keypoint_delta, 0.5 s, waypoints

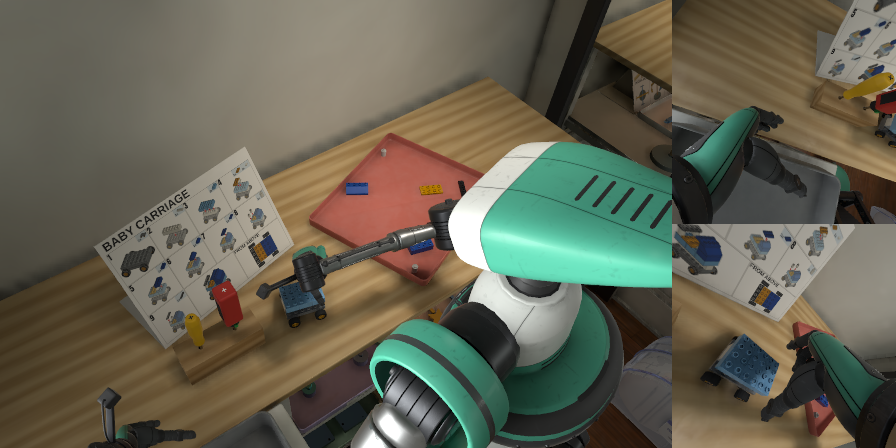R -56 1120 757, 24 97 8, -32 0 95, 71, tips 15 -12 123, 15 105 124, 6 44 75, -10 40 66, -22 40 59. L -312 1074 388, 66 64 39, 75 -57 -34, 96, tips 15 12 123, 21 -106 124, 4 -106 125, -13 -107 122, -28 -104 102. Base. Camera 1225, 0 77 64, 100 0 0

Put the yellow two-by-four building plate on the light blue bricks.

R586489584401513540424494480t500521492i500476487m500500499r500500500l500500500 L500500500t500500500i500500500m500500500 B500500500
